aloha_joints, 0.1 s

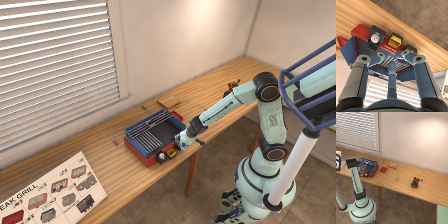R joints -19 13 123 -40 29 -10, 457 75 179, 35 -19 -92, 47 88 -1, 19, tips 0 -17 147, 15 9 146, -15 9 147. Torso joints 317. Base. Camera 254 876 1103, 27 -72 -64, -92 -38 4
[-0.324, 0.227, 2.147, -0.704, 0.513, -0.179, 0.13, 0.000, -0.017, 0.147, 0.015, 0.009, 0.146, -0.015, 0.009, 0.147, 0.317, 0.000, 0.000, 0.000]

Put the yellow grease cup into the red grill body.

done
